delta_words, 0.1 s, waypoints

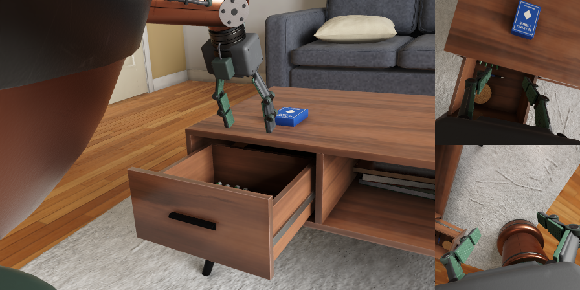R 287 55 234, 0 100 0, 23 0 -97, 138. L 49 242 826, 18 93 31, 85 1 -52, 84. Camera 713, -2 33 94, 100 6 0

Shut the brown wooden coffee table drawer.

R right 0 tipaway 0 L left 68 down 14 near 90 tipaway 0
